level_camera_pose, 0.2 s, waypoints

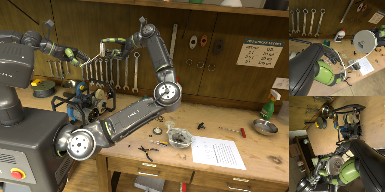R -165 221 806, -99 1 -11, -5 83 56, 58, tips 15 8 124, 24 78 125, 6 84 126, -10 43 56, -22 41 51. L -253 295 771, 80 52 -30, -27 -13 -95, 32, tips 15 -24 125, 23 -70 126, 6 -70 125, -10 -40 66, -21 -39 60. Camera 770, 3 50 86, 100 -7 0
R459555452401501489495583556058t500500500i500500500m500500500r500500500l500500500 L437574443580552470473487405032t500500500i500500500m500500500r500500500l500500500

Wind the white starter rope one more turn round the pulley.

R459555451401501489495583556043t501510500i500498500m500492499r500499500 L426571441574561472473488404032
